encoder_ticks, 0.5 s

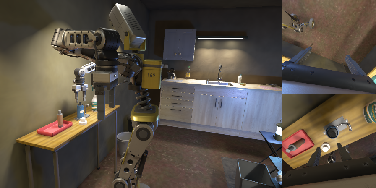R joints 92 36 -109 96 90 -72 -92, 458 -156 159, 0 0 -100, -47 -88 0, 53. L joints 112 30 73 111 70 88 36, 57 571 343, 0 0 -100, 0 100 0, 110. Torso joints 456. Base. Camera -85 1093 517, 7 -97 -22, -100 -8 4
3092,2461,812,3141,3067,1227,999,53,3324,2385,2875,3317,2845,3053,2460,110,456,0,0,2048

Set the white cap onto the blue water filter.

3014,2357,780,3152,2981,1285,885,58,3324,2386,2877,3318,2846,3051,2459,110,457,0,0,2048
